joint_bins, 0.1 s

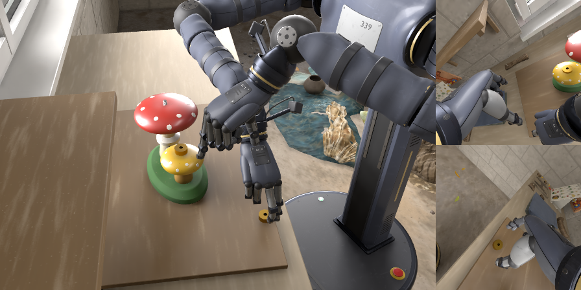R joints 82 13 -97 99 71 -46 17, 439 133 75, -1 0 -100, 26 97 0, 80, tips 15 1 124, 23 94 127, 7 98 125, -10 41 67, -21 39 59. L joints 100 46 -83 112 71 -80 58, 541 140 275, 0 0 -100, -98 18 0, 62, tips 15 7 124, 15 -97 126, 6 -43 74, -10 -40 66, -22 -39 60. Torso joints 622. Base. Camera 859 674 793, -38 -67 -64, -87 50 -1

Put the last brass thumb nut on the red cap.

124 127 126 126 124 130 128 161 128 133 128 128 124 128 128 125 128 128 128 128 128 128 128 128 128 128 128 128 128 128 165 128 128 128 128 128 128 128 128 128 128 128 128 128 128 128 128 128 128 128
